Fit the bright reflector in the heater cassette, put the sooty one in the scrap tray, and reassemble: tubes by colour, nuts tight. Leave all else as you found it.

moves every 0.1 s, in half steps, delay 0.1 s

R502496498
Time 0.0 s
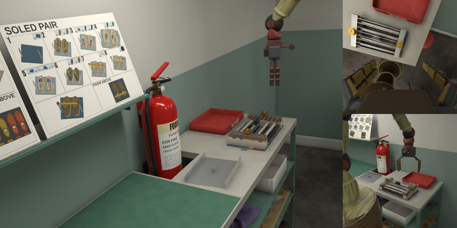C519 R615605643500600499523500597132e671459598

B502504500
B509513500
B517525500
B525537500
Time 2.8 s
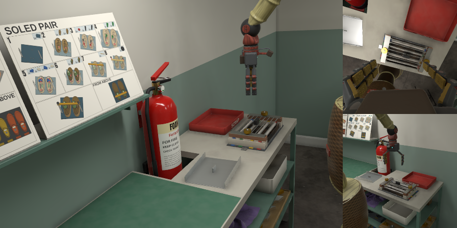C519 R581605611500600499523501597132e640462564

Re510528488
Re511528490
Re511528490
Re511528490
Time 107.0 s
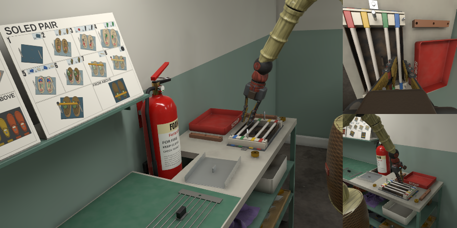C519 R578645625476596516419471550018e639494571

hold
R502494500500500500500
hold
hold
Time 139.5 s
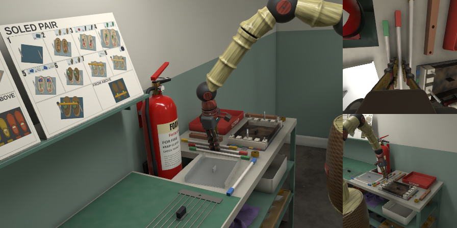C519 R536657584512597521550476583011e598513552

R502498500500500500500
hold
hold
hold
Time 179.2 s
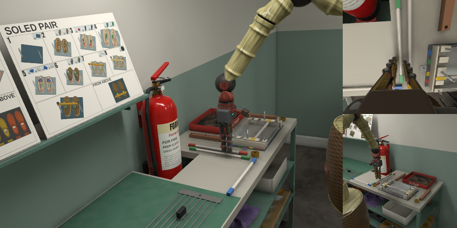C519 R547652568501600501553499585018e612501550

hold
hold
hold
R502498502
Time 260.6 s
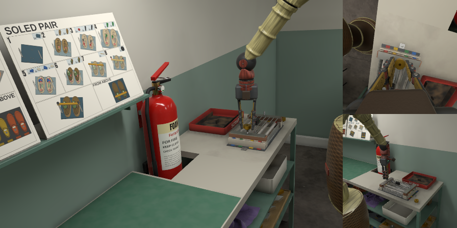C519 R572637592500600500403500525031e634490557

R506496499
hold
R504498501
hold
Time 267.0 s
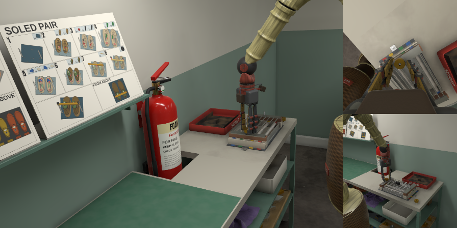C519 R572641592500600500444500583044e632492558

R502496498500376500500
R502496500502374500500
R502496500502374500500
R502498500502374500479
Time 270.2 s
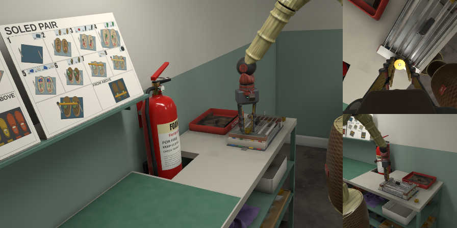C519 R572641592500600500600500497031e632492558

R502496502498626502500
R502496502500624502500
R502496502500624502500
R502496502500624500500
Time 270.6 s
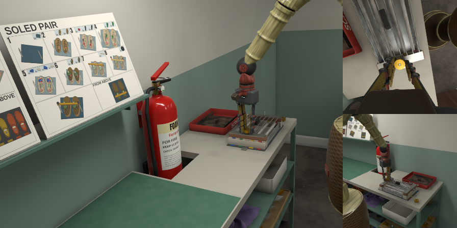C519 R572642592500600500561500421031e632492558

R502496502500626500500
R504496501500618502513
R504496501500580502500
R504496501500538500500
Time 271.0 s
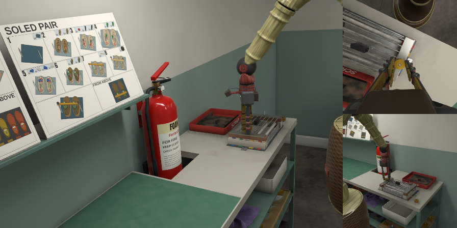C519 R572642592500600500482500402031e632492558

R504494501500512500500
R502494502500496500500
R502498500500452500500
R500500498500406500500
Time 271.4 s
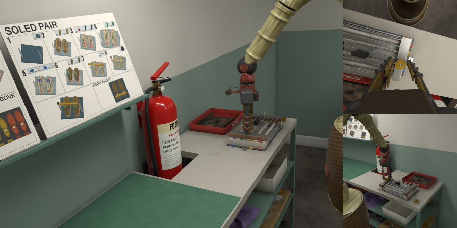C519 R572641592500600500477500403044e632492558

R500498498502380500500
R502496500502376500500
R504496499500374500500
R504496499500374500500
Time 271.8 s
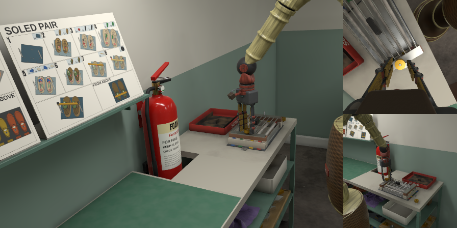C519 R572641592500600500557500418044e632492558

R502498500500374500500
R502498500502376500500
R502498500502376500500
R502496500502374500500
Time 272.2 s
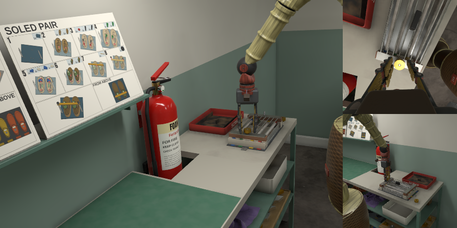C519 R572642592500600500600500492044e632492559

R502496500500374500500
R502496500500374498500
R502498500500374498500
R500498500502374500500
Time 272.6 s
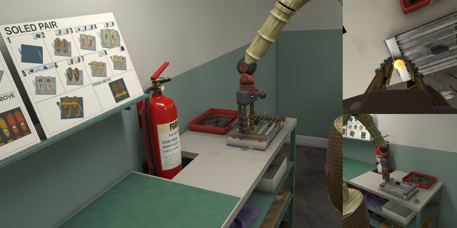C519 R572641592500600500568500573044e632492559

R502496500502376502500
R502496498500376500500
R502496498500374500500
R500498500500374500500
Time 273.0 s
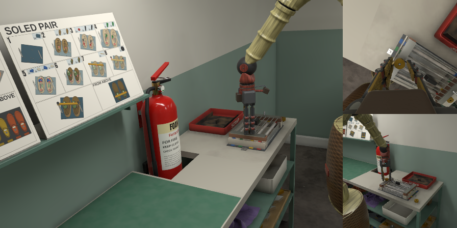C519 R572641592500600500486500599044e632492559

R502498500502374500500
R502498500502376500500
R502496500502376500500
R502496500500374500500
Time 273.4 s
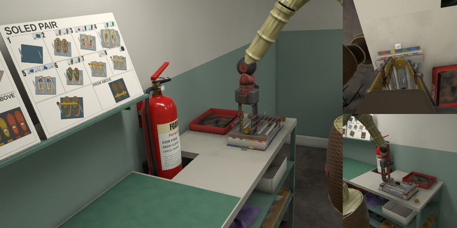C519 R572642592500600500414500551044e632492559

R502496500500374500500
R502498500500374500479
R502498500502376500500
R502498498502384500500
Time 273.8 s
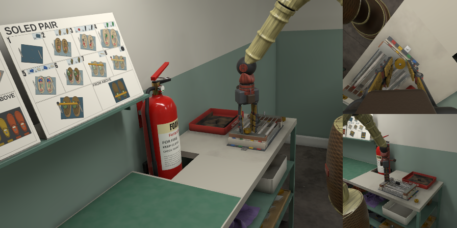C519 R572641592500600500406500465044e632492559

R502496498500424500500
hold
R502496500500494500500
hold
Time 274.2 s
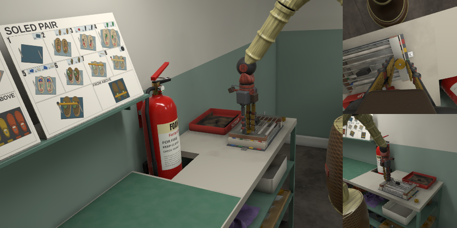C519 R572641592500600500431500428034e632492559

hold
hold
R504498501500550500500
R504498501500600500500
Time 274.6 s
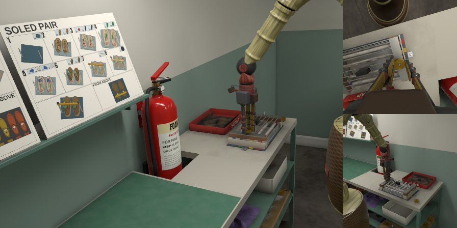C519 R572641592500600500430500429031e632492558

R504498501500624500500
R504498501498626500500
R504498501498626502500
R504498501500626502500
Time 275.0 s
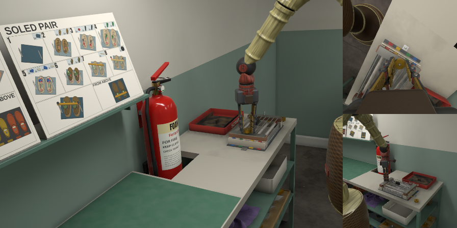C519 R572641592500600500400500507031e631492559

R504498499500626500500
R504498499500626500500
R504498499500626500500
R504498499500626500500
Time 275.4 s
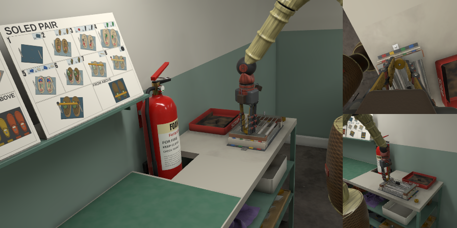C519 R572642592500600500442500582031e632492559

R504498499500626500500
R504498499498624502500
R502498500498624502500
R502498500498624500500
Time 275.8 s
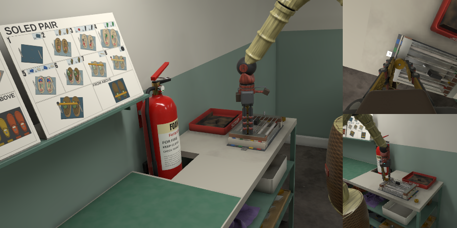C519 R572642592500600500537500593031e632492559

R502498500498624500500
R502498500498624500500
R502498500500626502500
R502498500500626502500
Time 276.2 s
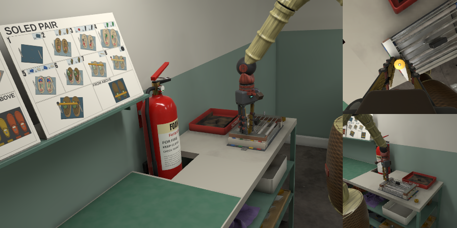C519 R572642592501600500591500540031e631492559

R502498502500624502500
R502498502498624502500
R502498502500624502500
R502498502500624500500
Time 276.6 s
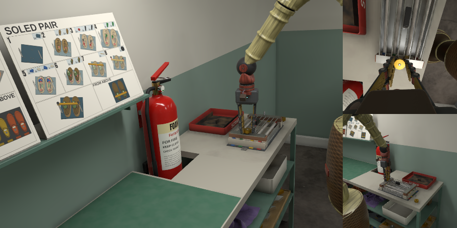C519 R572642592500600499589500455031e631492559

R502498502500624500500
R502498502500624500500
R502498502500624500500
R502498502500618500512
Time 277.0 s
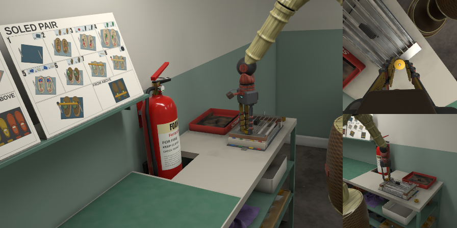C519 R572642592500600500511500401031e631492559

R502496502500580500500
R504496501500538500500
R504496501500512500500
R502496502500498500500
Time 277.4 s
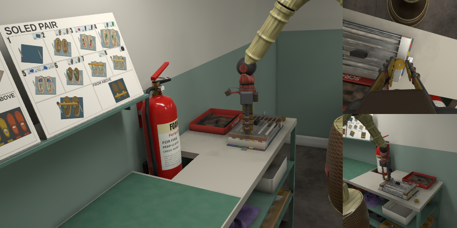C519 R572642592500600500473500404035e631492559

R500498500500452500500
R500498500500406500500
R502498500500380500500
R502496500500374500500
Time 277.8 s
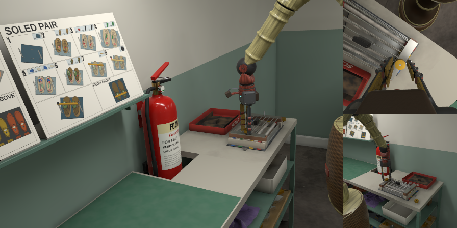C519 R572642592500600500515500401043e631492559

R502496500502374500500
R502496500502374500500
R502498498500374500500
R502498500500374500500
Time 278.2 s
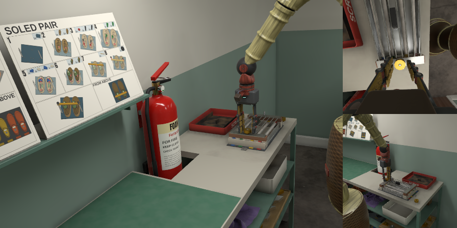C519 R572642592500600500587500451043e631492559

R502496500500376500500
R502496500500376500500
R502496500500374500500
R502498500502374500500
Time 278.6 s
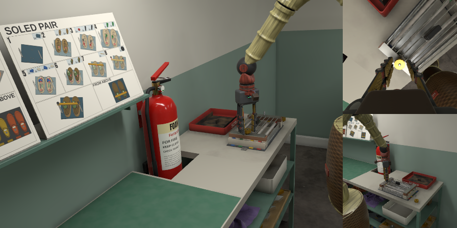C519 R572642592500600500593500536043e631492559

R502498500502374500500
R502498498500376500500
R502496500500376500500
R502496500502374500500
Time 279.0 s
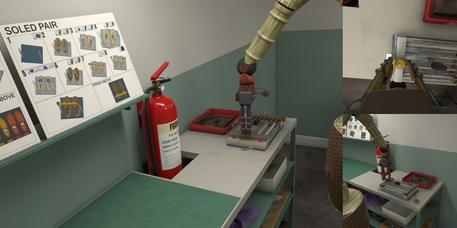C519 R572642592500600500530500595043e631492559

R502496500502374500500
R502498500500374500500
R502498500500376500500
R502498500502376500500
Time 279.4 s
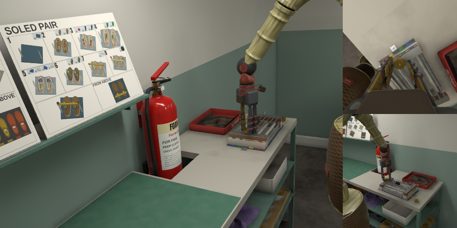C519 R572642592500600500444500583043e631492559

R502496500502374500500
R502496498502374500500
R502496500500374500500
R502496500500374500480
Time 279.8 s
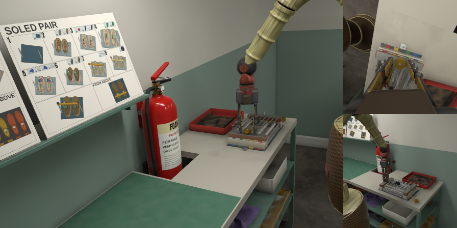C519 R572642592500600500400500509043e631492559

R500496500500376500500
R502498498502384500500
R502498498500424500500
R502498500500468500500
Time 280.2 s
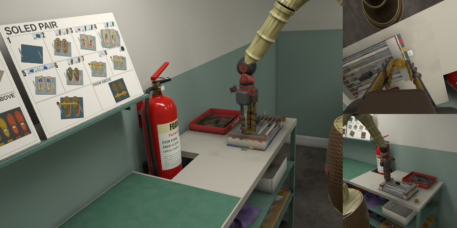C519 R572642592500600500427500432034e631492559

hold
hold
R504496499
hold
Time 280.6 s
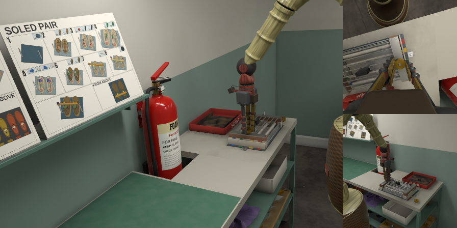C519 R572642592500600500431500427031e631492559

hold
R504496499500550500500
R504496499500600500500
R504496499500624500500
R504496499500626500500
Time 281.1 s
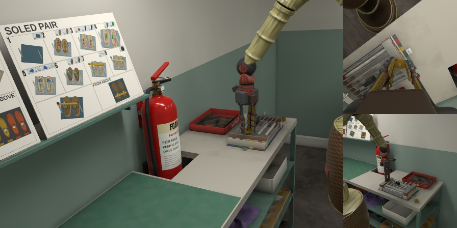C519 R572642592500600500407500463031e631492559

R504496499498626500500
R504496499498628502500
R502496500500628502500
R502496500500626500500
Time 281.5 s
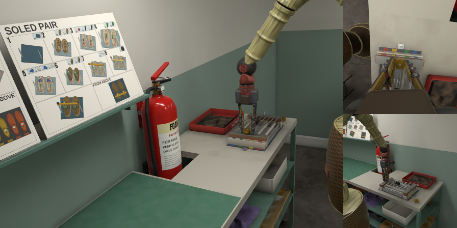C519 R572642592500600500413500549031e631492559

R502496500500626500500
R502496500500624500500
R502496500498624500500
R502496502498624502500
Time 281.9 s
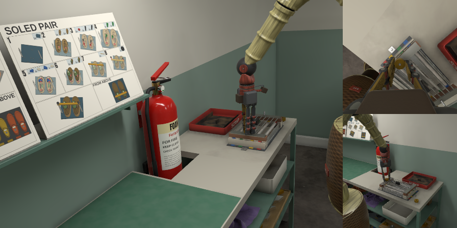C519 R572642592500600500483500598031e631492559

R502496502498626502500
R502496502500626500500
R502496502498624500500
R502496502498624500500
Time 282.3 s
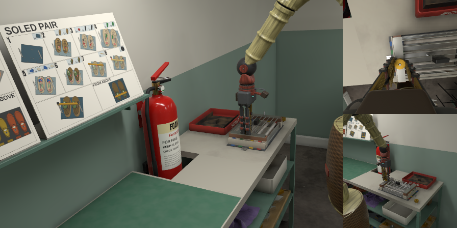C519 R572642592500600500566500575031e631492559

R502496502500624502500
R502496502500624502500
R502496502500624502500
R502496502500626500500
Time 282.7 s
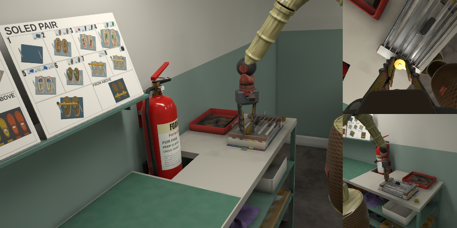C519 R572642592500600500600500498031e631492559

R504496501500626500500
R504496501500624502500
R504496501500624502500
R504496501500624500500
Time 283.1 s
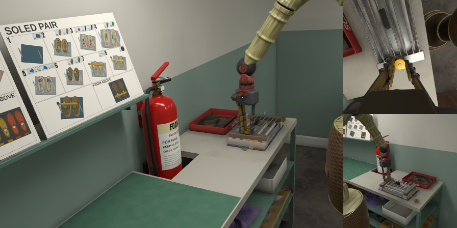C519 R572642592500600500552500415031e631492559

R504496501500624500500
R504496501500618500513
R504496501498580500500
R504496501500538500500
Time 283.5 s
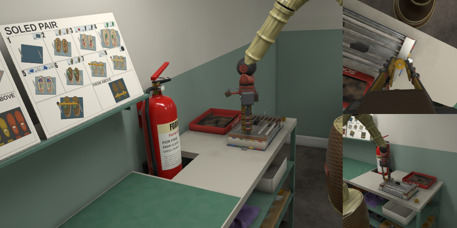C519 R572642592500600500482500402031e631492559

R504496501500512500500
R504496501500498500500
R502496500500456500500
R502498498500410500500
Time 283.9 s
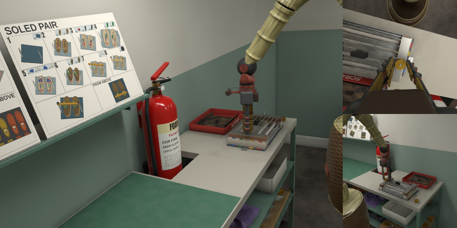C519 R572642592500600500476500403043e631492559

R502498498500386500500
R502498500502382500500
R502498500502380500500
R502498500502380500500
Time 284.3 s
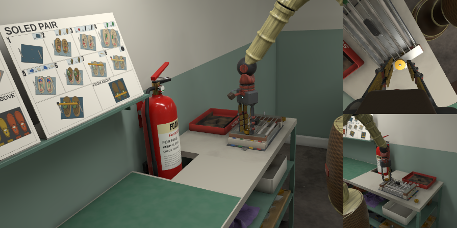C519 R572642592500600500553500415044e631492559

R502496500500382500500
R502496500500382500500
R502496500500382500500
R502498500502382500500
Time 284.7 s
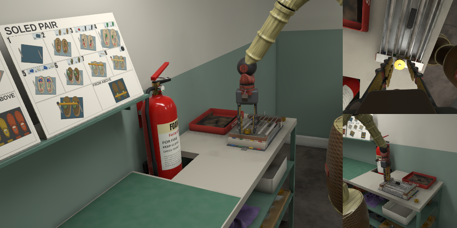C519 R572642592500600500599500483044e631492559

R502498500502382500500
R502498500502380498500
R502496500500380498500
R502496500500382500500
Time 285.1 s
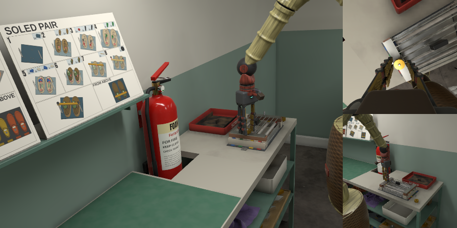C519 R572642592500600500578500563044e631492559

R502496500500382500500
R502498498502382500500
R502498498502382500500
R502498500500382500500
